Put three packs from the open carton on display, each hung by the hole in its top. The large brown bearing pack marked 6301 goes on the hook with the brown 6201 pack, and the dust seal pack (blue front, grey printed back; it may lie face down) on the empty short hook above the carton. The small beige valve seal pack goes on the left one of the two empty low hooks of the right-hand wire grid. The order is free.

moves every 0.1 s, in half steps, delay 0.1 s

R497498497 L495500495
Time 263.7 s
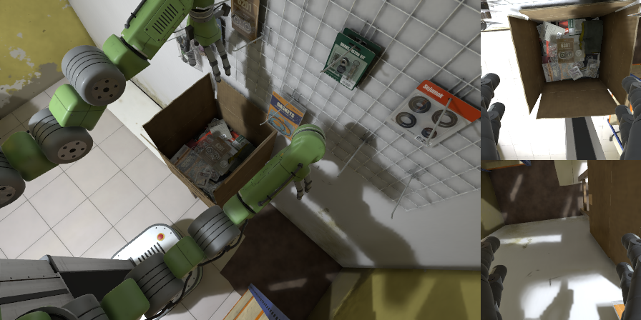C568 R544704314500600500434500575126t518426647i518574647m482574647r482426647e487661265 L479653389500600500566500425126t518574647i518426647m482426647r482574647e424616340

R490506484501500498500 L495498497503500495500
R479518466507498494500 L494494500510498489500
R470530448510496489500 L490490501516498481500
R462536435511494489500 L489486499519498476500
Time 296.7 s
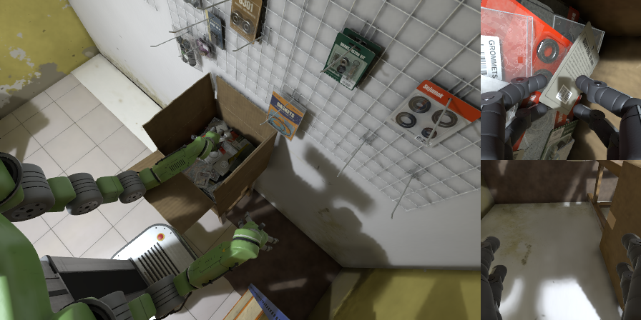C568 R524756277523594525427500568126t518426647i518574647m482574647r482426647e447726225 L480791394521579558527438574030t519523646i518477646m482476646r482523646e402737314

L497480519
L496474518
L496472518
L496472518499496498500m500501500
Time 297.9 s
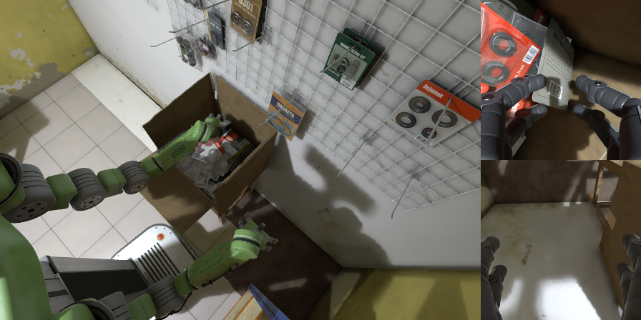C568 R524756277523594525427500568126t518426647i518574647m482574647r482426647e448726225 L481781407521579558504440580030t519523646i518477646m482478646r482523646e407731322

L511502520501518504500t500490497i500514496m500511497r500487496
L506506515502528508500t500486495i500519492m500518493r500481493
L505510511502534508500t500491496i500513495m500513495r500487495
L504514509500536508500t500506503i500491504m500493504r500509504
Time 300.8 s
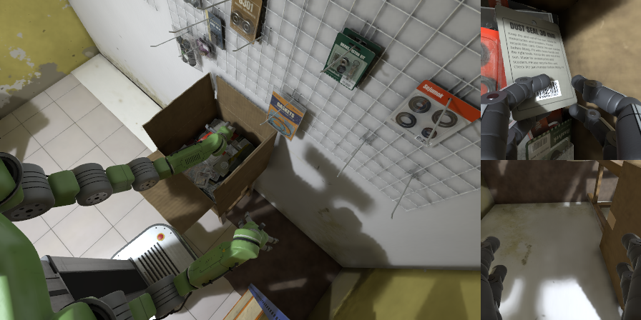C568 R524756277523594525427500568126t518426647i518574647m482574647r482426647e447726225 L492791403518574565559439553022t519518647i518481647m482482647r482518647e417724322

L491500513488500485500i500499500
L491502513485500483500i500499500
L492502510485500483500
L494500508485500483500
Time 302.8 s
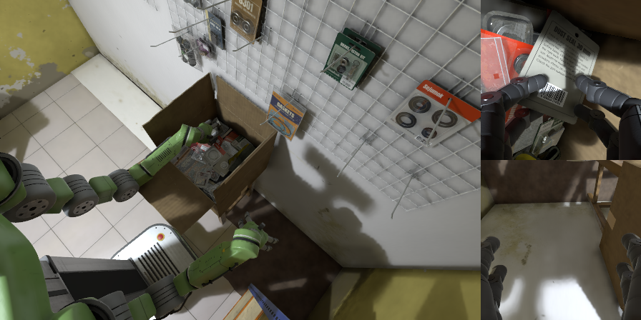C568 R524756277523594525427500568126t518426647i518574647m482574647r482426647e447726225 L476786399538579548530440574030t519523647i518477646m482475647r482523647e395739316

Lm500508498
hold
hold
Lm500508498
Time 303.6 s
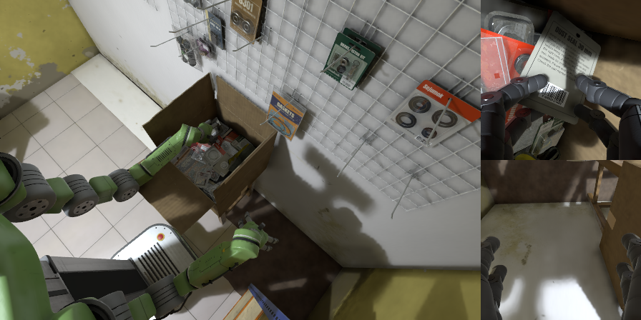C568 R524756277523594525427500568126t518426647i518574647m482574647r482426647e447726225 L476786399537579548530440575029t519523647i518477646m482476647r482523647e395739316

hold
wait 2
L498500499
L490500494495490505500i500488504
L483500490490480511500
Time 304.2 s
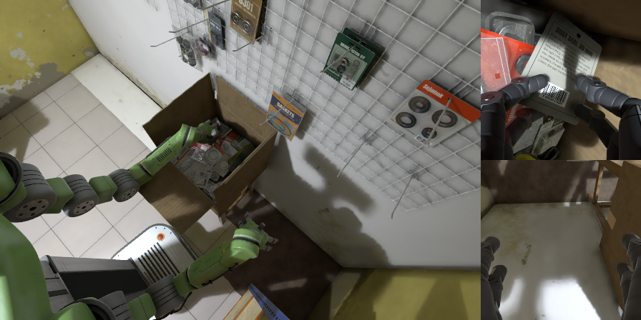C568 R524756277523594525427500568126t518426647i518574647m482574647r482426647e447726225 L475786398536580548529441575029t519523647i518478646m482477646r482523647e395739316

L480500487486476516500m500507498
L477500483486474518500
L477496485490470517500m500507499
L477496485496468516500i500492501m500506499r500499500
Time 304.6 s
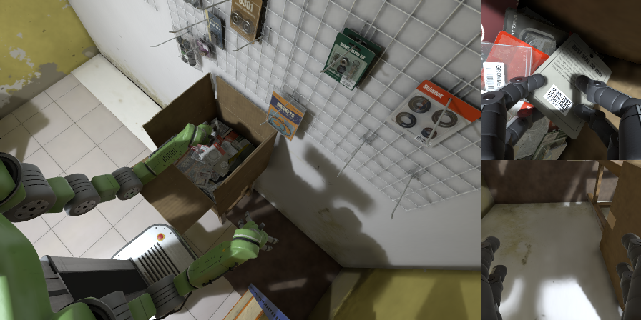C568 R524756277523594525427500568126t518426647i518574647m482574647r482426647e447726225 L470786395518587547521450584033t519523647i518474649m482479646r482524647e399736317

L477496485500466516500i500494500m500504499
L479498485502466516500i500497499
L484494488508468514500i500501499m500500499
L488496487516472514500i500507498m500496501
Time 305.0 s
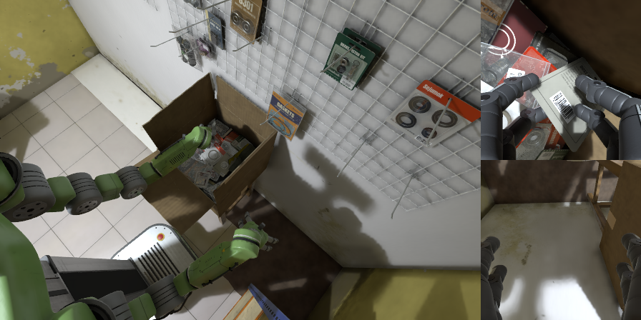C568 R524756277523594525427500568126t518426647i518574647m482574647r482426647e447726225 L465786393496587549505451587039t519523647i518468649m482483645r482523647e404734317

L491496488520472513500i500508498m500495502
L493496487522472513500m500495502
L493494487524474512500
L493496487523476510500i500502500
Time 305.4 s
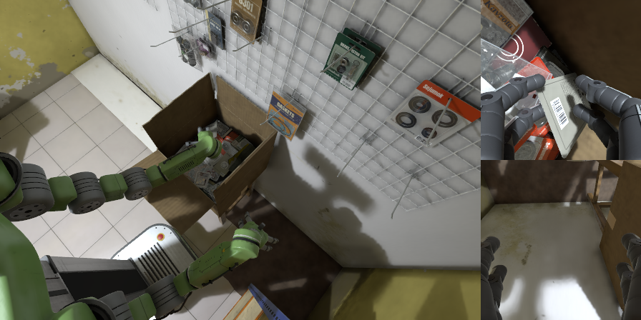C568 R524756277523594525427500568126t518426647i518574647m482574647r482426647e447726225 L463785390477578559493439579031t519523647i518475647m482478647r482523647e410731316

L491498490521476503500
L491498490519476493500
L491500490516478481500
L492502492514480474500
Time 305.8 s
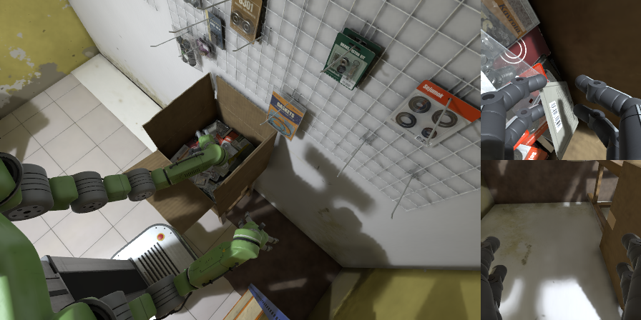C568 R524756277523594525427500568126t518426647i518574647m482574647r482426647e447726225 L462784388466569564480428566030t519523647i518477647m482477647r482523647e414729314

L490504494512484474500
L493502496509486479500
L495502497505492486500
hold
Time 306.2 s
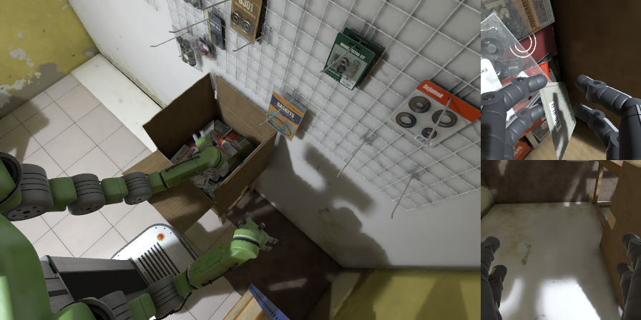C568 R524756277523594525427500568126t518426647i518574647m482574647r482426647e447726225 L460785387471569566460428557029t519523647i518477647m482477647r482523647e410733312

hold
hold
L498496501496506509500
L497494503492510519500
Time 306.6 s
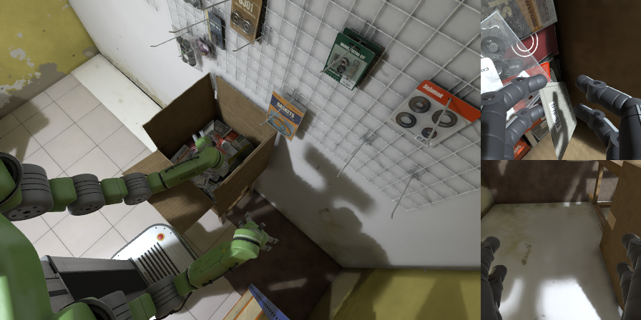C568 R524756277523594525427500568126t518426647i518574647m482574647r482426647e447726225 L460786387471569566460428557029t519523647i518477647m482477647r482523647e409734311

L497494503490510523500
L496496501488508526500
L494496500492498523500
L491496496498486515500
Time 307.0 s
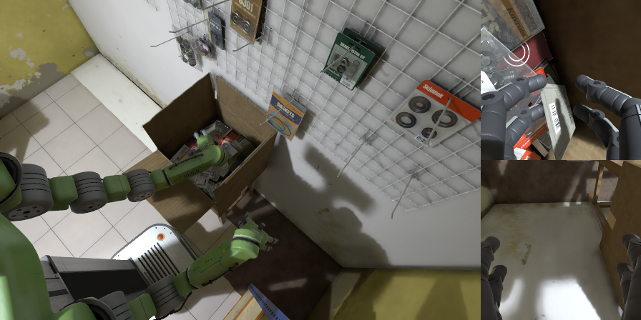C568 R524756277523594525427500568126t518426647i518574647m482574647r482426647e447726225 L460785388463568563476427565029t519523647i518477647m482477647r482523647e414730314

L490498492506482500500
L492500492513484486500
L492502492516486481500
L495500495514488482500
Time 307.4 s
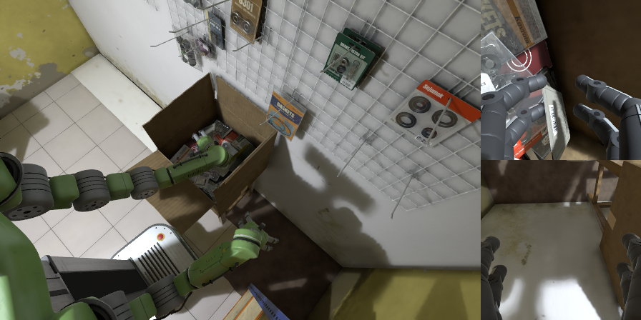C568 R524756277523594525427500568126t518426647i518574647m482574647r482426647e447727225 L458785387457566562467425557029t519523647i518477647m482477647r482523647e417727315

L495502497508492490500
L498500499
hold
hold
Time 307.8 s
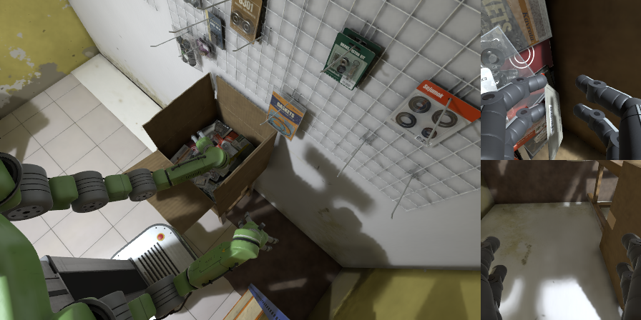C568 R524756277523594525427500568126t518426647i518574647m482574647r482426647e447726225 L458785386458565563460424552029t519523647i518477647m482477647r482523647e416729314

L497500497504496493500
L495502495509492485500
L493504496511490480500
L493502498511492480500
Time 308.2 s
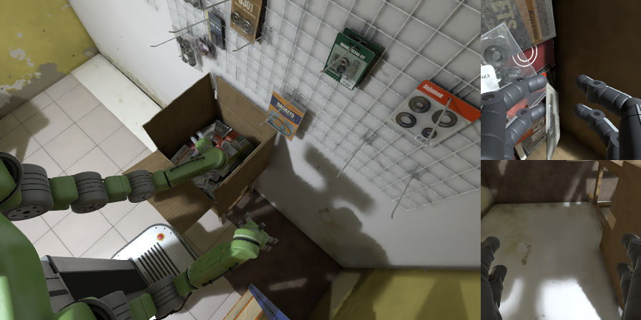C568 R524756277523594525427500568126t518426647i518574647m482574647r482426647e447726225 L457786386460565564453425547029t519523647i518477647m482477647r482523647e414730313

L494504500509500481500
L494504502510510483500
L492504502510516485500
L492502502509516487500t500497500i500503500m500504500r500497500
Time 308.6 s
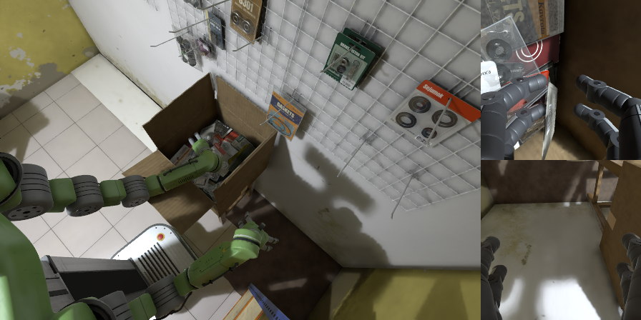C568 R524756277523594525427500568126t518426647i518574647m482574647r482426647e447726225 L457787386471565570444429543029t519523647i518477647m482477647r482523647e407735310

L496502501506510492500t500495500i500505500m500506500r500495500
L500502500t500495500i500505500m500506500r500495500
Lt500495500i500505500m500506500r500495500
L501502498t500495500i500505500m500506500r500495500
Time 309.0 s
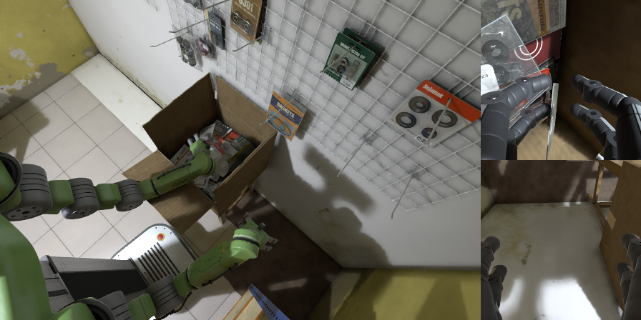C568 R524756277523594525427500568126t518426647i518574647m482574647r482426647e447726225 L457787386478564574443430544020t519518647i518482647m482482647r482518647e401739307

Lt500495500i500505500m500506500r500495500
L499502498t500495500i500505500m500506500r500495500
L499502498t500495500i500506500m500506500r500495500
L501502498t500495500i500506500m500506500r500495500
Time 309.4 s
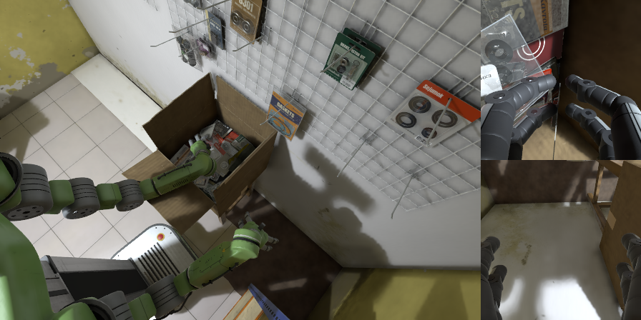C568 R524756277523594525427500568126t518426647i518574647m482574647r482426647e447726225 L457788386478564574444430544008t519511647i518487647m482489647r482513647e401739307

L501500498t500495500i500506500m500506499r500494500
L501500498t500495500i500506500r500494500
Lt500495497i500508496m500509495r500492496
Lt500484490i500525485m500526485r500476486
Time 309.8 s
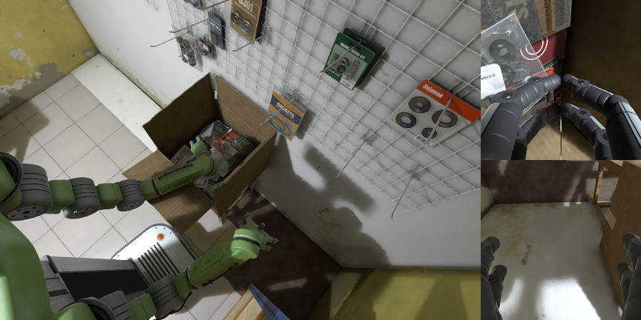C568 R524756277523594525427500568126t518426647i518574647m482574647r482426647e447726225 L458788386478564574444430544000t519506647i518492648m482493647r482508647e402739307

Lt500474482i500537472m500539472r500464473
Lt500471480i500539469m500541467r500461469
L498498499t499473482m500540469
L499488496t499479487i500531479m500534476r500467477
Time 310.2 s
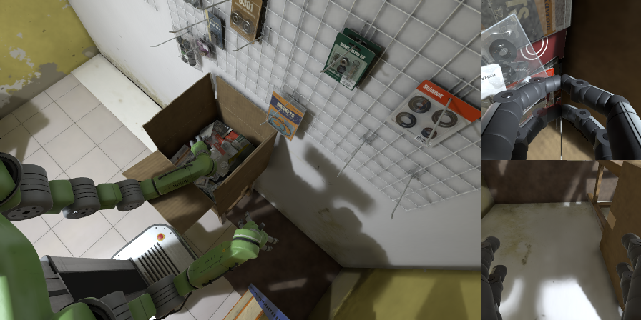C568 R524756277523594525427500568126t518426647i518574647m482574647r482426647e447726225 L458788386478564574444430544000t519504645i518495645m482496646r482506645e402739307

L500474494t499482490i500527483m500530481r500471482
L502460493
L504452491
L505442488
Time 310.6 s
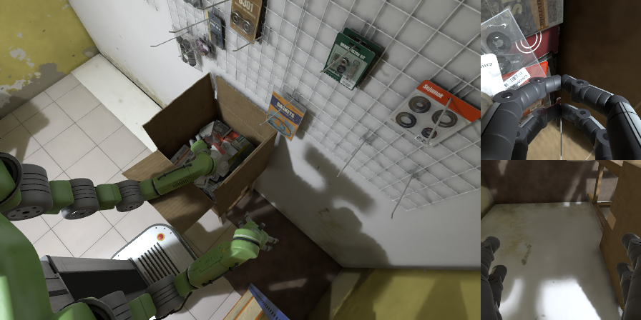C568 R524756277523594525427500568126t518426647i518574647m482574647r482426647e447726225 L458782385478564574444430544000t519504645i518495645m482495646r482506646e402739306

L507432486502504501500
L507426486510510506500t499480488i500529481m500532478r500469479
L504426484515516510500t499477485i500533477m500535474r500466475
L503430487518520512500t499475483i500536473m500539470r500462471
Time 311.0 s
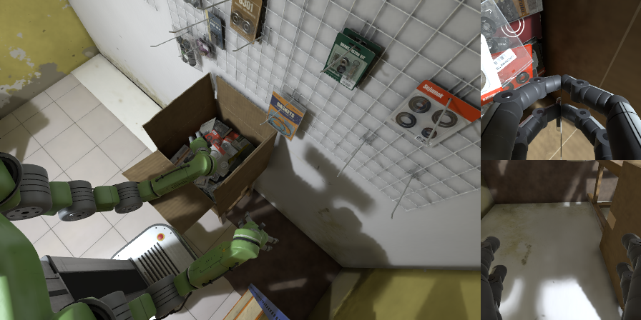C568 R524756277523594525427500568126t518426647i518574647m482574647r482426647e447726225 L460768382481560577448427544000t519504645i518495645m482496646r482506646e401739304

L501438487518522512500t499474482i500537472m500540468r500461470
L499448490518520512500
L500454492517518510500
L500460492515514509500t499477485i500535475m500537472r500463473
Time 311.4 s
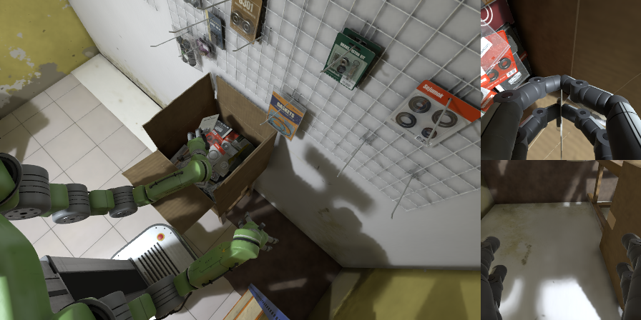C568 R524756277523594525427500568126t518426647i518574647m482574647r482426647e447726225 L461755379489549587461418541000t519504644i518495645m482496646r482506645e397740301

L498466494512512507500t499482490i500527483m500531480r500470481
L499480496t499483490m500530480r500471481
hold
Lt499482490
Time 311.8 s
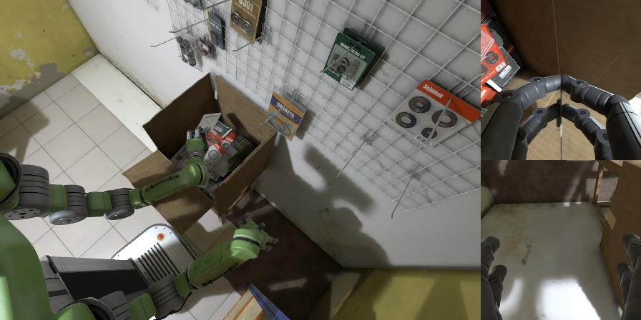C568 R524756277523594525427500568126t518426647i518574647m482574647r482426647e447726225 L461749379493542590467414538000t519504645i518495645m482495646r482506646e394741299

hold
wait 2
R499500498 L498478494508510506500
L500456492515520510500
R500500500 L499438488523526515500
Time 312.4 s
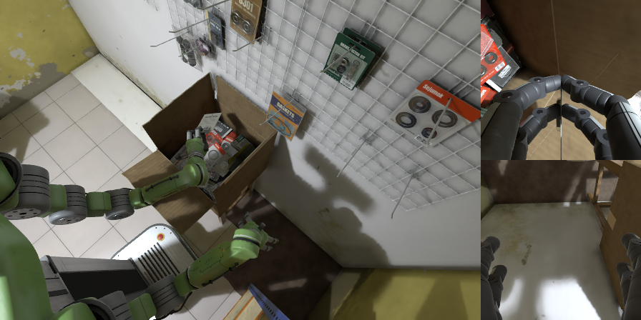C568 R524756277523594525427500568126t518426647i518574647m482574647r482426647e447727225 L461748378495541591470412537000t519504645i518495645m482496646r482506646e393742298

L501428487525528518500
L504424484529528523500t499480488i500529482m500532478r500469479
L506428484532524529500t499481489i500527483m500531479r500470480
L507436486534516534500t499479487i500530480m500534476r500467477
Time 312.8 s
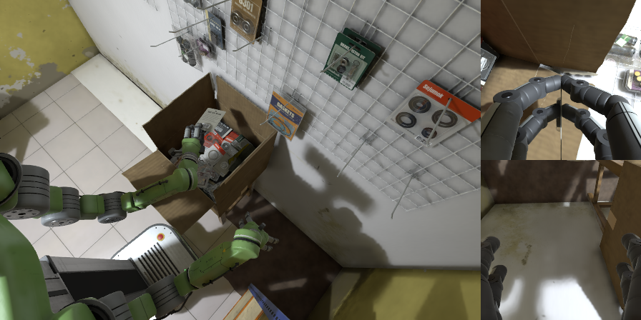C568 R524756277523594525427500568126t518426647i518574647m482574647r482426647e448727225 L463733376509524597489404525000t519504645i518495645m482496646r482506646e387743295

L507444488534508536500t499476485i500534476m500537472r500464473
L509448487535504538500t499474482i500537472m500540468r500461469
L509452487535502538500
L509452487534500536500e501506498
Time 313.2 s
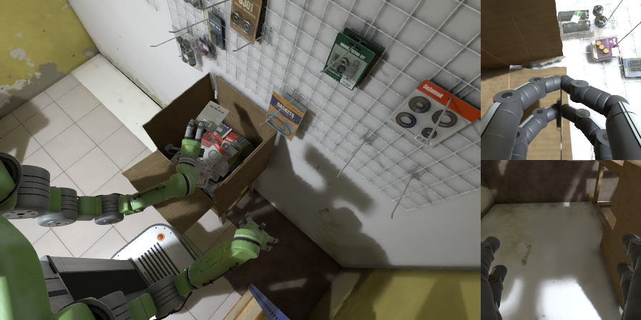C568 R524756277523594525427500568126t518426647i518574647m482574647r482426647e448727225 L465720373514503599517402501000t519504645i518495645m482496646r482506645e385743294

R496494499 L507452488534502536500t499475484e498506501
R494474502503498497500 L507452488535502538500t499478486i500534477m500537472r500464473e494504500
R491448504509496494500 L505452488535502538500t499480488i500531479m500533477r500468478e490502501
R487430507512494491500 L505452488533502537500t499478485i500534475m500537472r500464474e488502501
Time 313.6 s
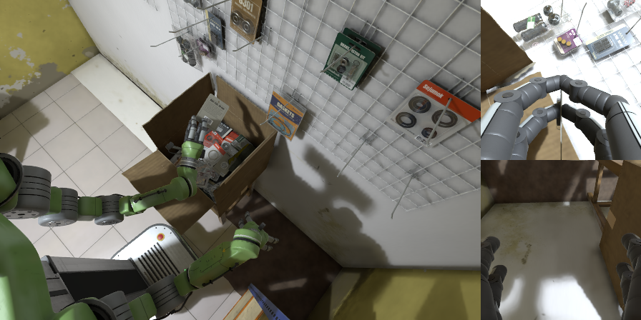C568 R524754277524593526426500568126t518426647i518574647m482574647r482426647e448726225 L467709370517483597544413477000t519503644i518496645m482496646r482506645e385744294

R486418510514492490500 L505452488533502537500t499475483i500537471m500540468r500461470e488502501
R484414510514492490500 L507454488534500536500e488502501
R486412510513492488500 L510458489536498536500t498478486i500534475m500537473r500464474e490502503
R486412510513492488500 L510460489538494533500t498476483i500537471m500540469r500461470e497502503
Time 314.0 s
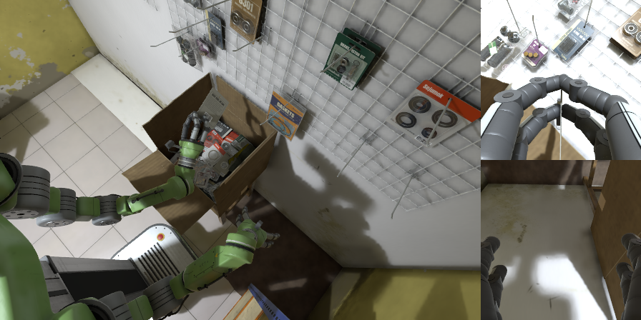C568 R521737279529589536423499564126t518426647i518574647m482574647r482426647e447723224 L469699368525465590565437458000t520502644i518496645m482496646r482506645e382745294

R486412510514492490500 L510464489537490532500e503502503
R484414510514492490500 L511468489539486531500t498478485i500534474m500537472r500464473
R485414512514492490500 L512470491539484529500t498477484i500536473m500538470r500463472
R484414517514490490500e524484514 L512472491538484527500t498476483i500537471m500540468r500461470e505498505
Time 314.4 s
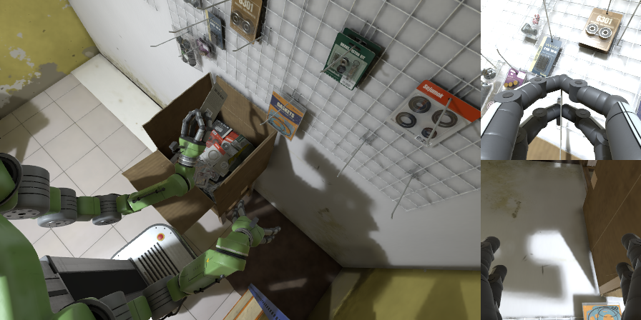C568 R519719282534582547419499559126t518426647i518574647m482574647r482426647e448719225 L472690365529448580581468450000t520502644i518496645m482496646r482506645e382745294

R483416521512490491500e530484519 L511472489538484527500e508498508
R481420530511490493500e531480525 L512472491541484529500t498478485i500535474m500537472r500464473e506500509
R479422537511490493500e530474527 L512470491541484529500t498482490i500529481m500532479r500469480e507500511
R474424542509490496500e527468530 L512470491538484527500t498483490i500528482m500530480r500471481e505500511
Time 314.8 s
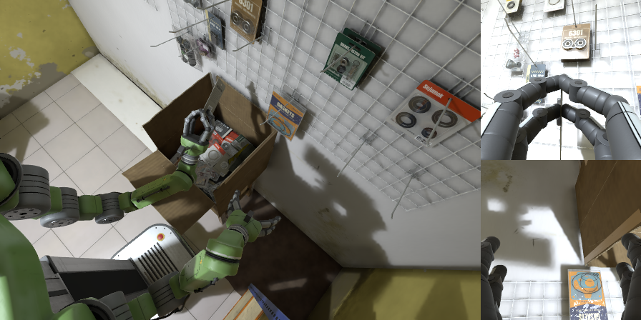C568 R516701287535575556416500553126t518426647i518574647m482574647r482426647e453715228 L475684363533433567590500456000t520502644i518496645m482496646r482506645e384745296

R472428545508490498500e528468536 L510470489538484527500i500529481m500532479r500469480e505500511
R473430548508490498500 L510470489540484527500i500527482m500530480r500471481
R474430550507490496500 L510472491540484527500t499482489i500529481m500532479r500469480
R474430550507490496500 L512470491540484527500t499483490i500527483m500530481r500471482
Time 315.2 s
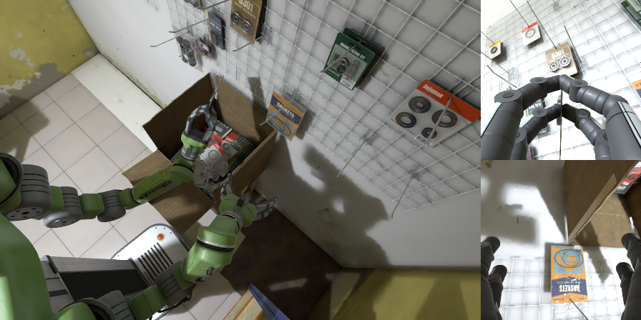C568 R511685297533571563412499547126t518426647i518574647m482574647r482426647e459708236 L478678360540424551591530472000t520502644i518496645m482496646r482506646e385745298

R473430548507490496500e521460540 L510468491540482527500
R473432548508490498500e522462544 L510468491539480523500t498483490m500530480
R473430548508490498500 L512470491540478518500
R473430548507490496500 L516472490542476512500i500527482
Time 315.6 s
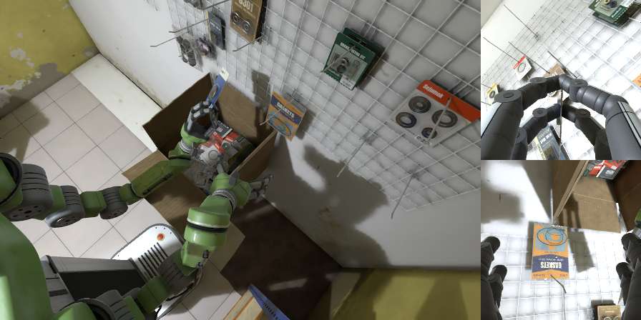C568 R505670308530567568409499541126t518426647i518574647m482574647r482426647e463698244 L482671358549420534586551497000t520502644i518496645m482496646r482506646e386744301

R473430548507490496500 L516472490543474507500t498482489i500529481m500532479r500469480
R473432548510490497500 L514472490543472505500t498479487i500532477m500535475r500466476
R473430548510490497500 L514472490543472505500t498476484i500535473m500538470r500462472
R473430548507490496500 L514472490542474503500t499475483i500537471m500540468r500461470
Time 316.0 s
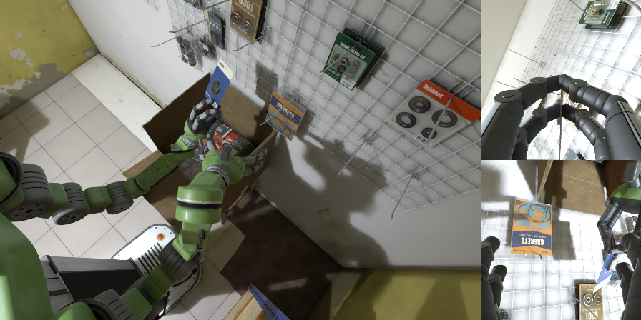C568 R500656320526563573406499534126t518426647i518574647m482574647r482426647e465688253 L485666356550415518579553530000t520502644i518496645m482496646r482506645e391742306

R472430549507490496500 L512472491540476504500
R473434546507490496500 L511474493536478503500t498480487i500531478m500534476r500467477
R476438542508490498500 L509478494532480502500t498483490i500527483m500530481r500471482
R480448534508492498500 L507484494523486502500
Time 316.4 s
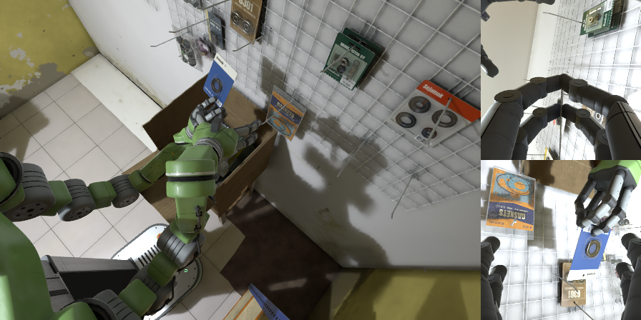C568 R495641331521559578404500527126t518426647i518574647m482574647r482426647e466676261 L489660354550414502570542558000t520502644i518496645m482496646r482506645e397739311

R484460525e499476519 L505488495517490502500i500527482
R490478511504498499500e498486507 Lm500530480e506496507
hold
L499500498500500500500
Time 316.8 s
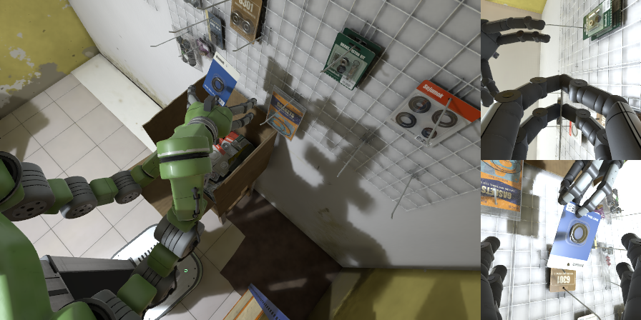C568 R492633337519557580403500523126t518426647i518574647m482574647r482426647e465670266 L490658353551414495564534568000t520502644i518496645m482496646r482506646e399737313

hold
hold
hold
L497498497
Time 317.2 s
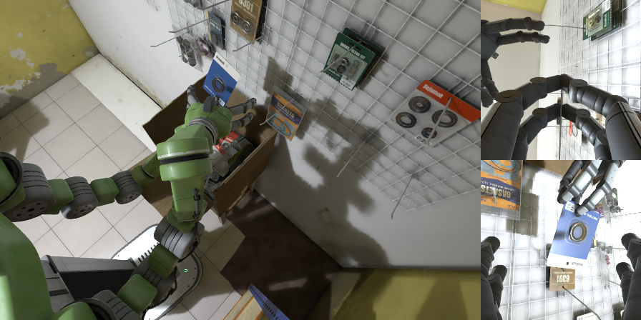C568 R492633337519556581403500523126t518426647i518574647m482574647r482426647e466670266 L490658353551414495564534568000t520502644i518496645m482496646r482506646e399737313

R497498497
R497496495
hold
R497498497
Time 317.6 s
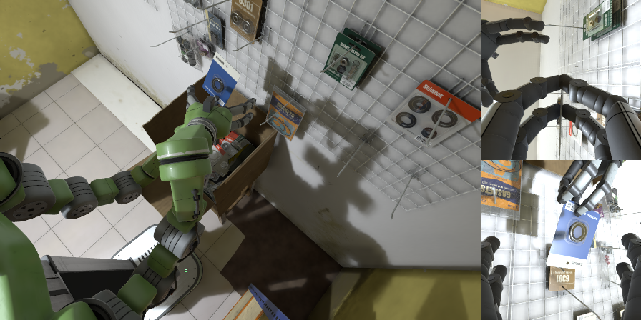C568 R492633336519556581403500523126t518426647i518574647m482574647r482426647e466670265 L490658353551414495564534568000t520502644i518496645m482496646r482506646e399737313

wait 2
L500490506
L501484512
L504480514
L504482514
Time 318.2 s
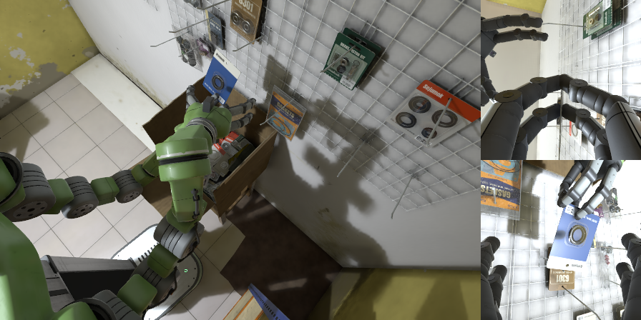C568 R491633336519556581403500523126t518426647i518574647m482574647r482426647e465670265 L490656355551414495564534568000t520502644i518496645m482496646r482506646e400736315

L504480515
L504480515
L506490513
L507498511
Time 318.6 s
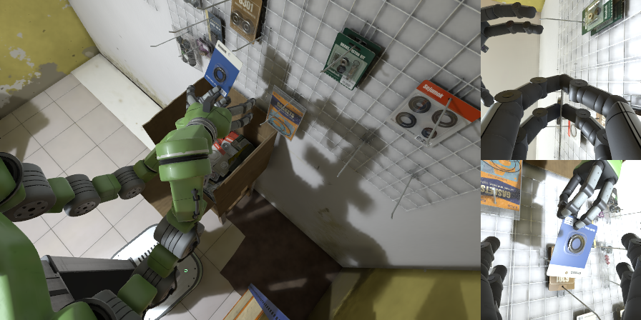C568 R491633336519556581403500523126t518426647i518574647m482574647r482426647e465670265 L492652358551414495564534568000t520502644i518496645m482496646r482506646e402734317

L503502505
hold
hold
hold
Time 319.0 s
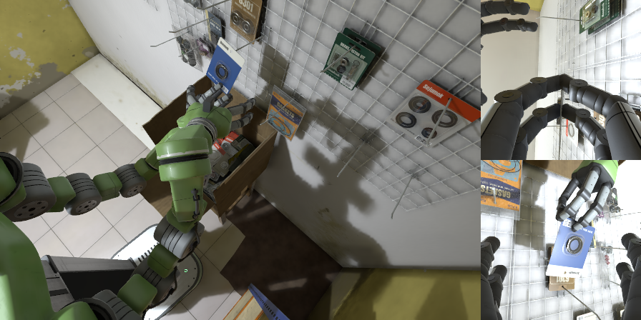C568 R491633336519556581403500523126t518426647i518574647m482574647r482426647e465670265 L493653360551414495564534568000t520503644i518496645m482496646r482506646e403733319

hold
hold
L499498496
hold
L499498496
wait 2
L501500502
L503504503
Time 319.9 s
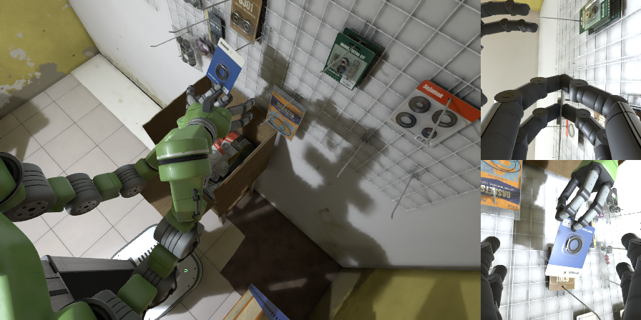C568 R491633336519556581403500523126t518426647i518574647m482574647r482426647e465670265 L493653360551414495564534568000t520503644i518497645m482496646r482506646e403733318

L503504505
L503504505
L506504507
L506506507
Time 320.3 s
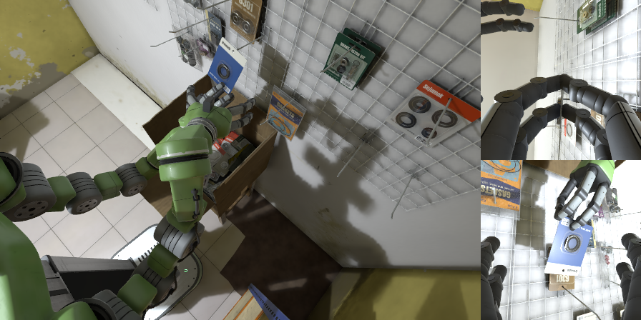C568 R491633336519556581403500523126t518426647i518574647m482574647r482426647e465670265 L494654361551414495564534568000t520503644i518497645m482496646r482506646e404732319

L506506507
L508506508
L511506510504500499500
L511506511505500497500
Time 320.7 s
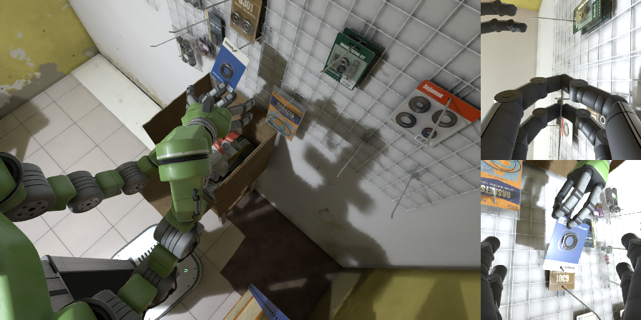C568 R491633336519556581403500523126t518426647i518574647m482574647r482426647e465670265 L496656364551414495565534568000t520503644i518497645m482496646r482506646e405731321

L512504513505500495500
L514504513505500495500
L514504513505500497500
L512504513505500497500
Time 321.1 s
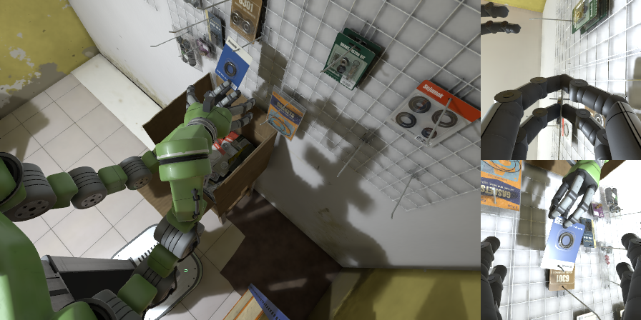C568 R491633337519556581403500523126t518426647i518574647m482574647r482426647e465670265 L499657367548413491566529570000t520503644i518497645m482496646r482506646e409728324

L512504513505500497500
L511504511505500497500
hold
Li500526483
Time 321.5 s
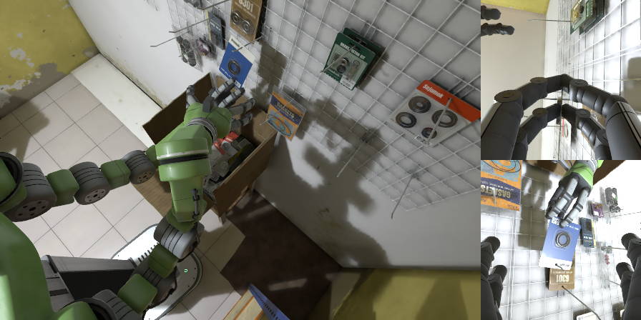C568 R491633336519556581403500523126t518426647i518574647m482574647r482426647e465670265 L502658370546412488566525571000t520503645i518497644m482496646r482506646e413723328

hold
hold
L498498499
L499498498499500498500m500530481
